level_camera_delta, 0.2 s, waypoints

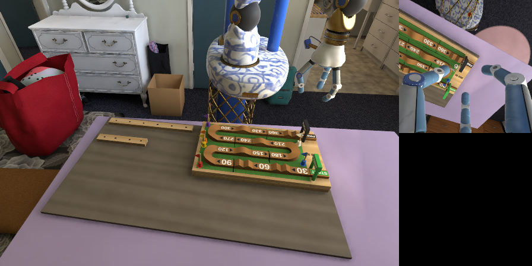R 365 381 660, -2 100 -1, 99 2 -15, 69, tips 0 -42 146, 37 21 146, -37 21 146. Base. Camera 594, 0 65 76, 100 0 0

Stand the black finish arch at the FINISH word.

R499493506500501498501t500500500i500500500m500500500 B500500500
